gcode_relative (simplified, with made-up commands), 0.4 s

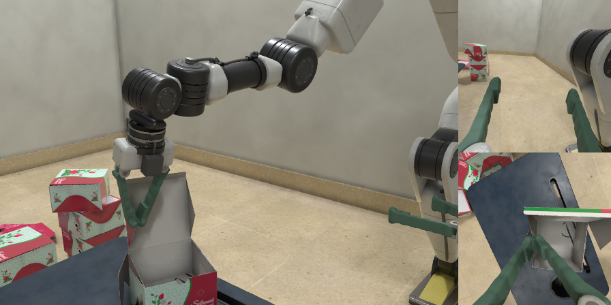R 770 -481 402, 3 -24 -97, -97 23 -9, 0. L 335 -103 377, -33 -94 -7, -94 34 -3, 124. Camera 1220 135 746, -73 -62 -28, -65 76 -1

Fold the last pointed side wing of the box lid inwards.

T1 G91 G1 X2.1 Y1.9 Z-0.3 A-2.4 B1.5 C-0.2 S26.0
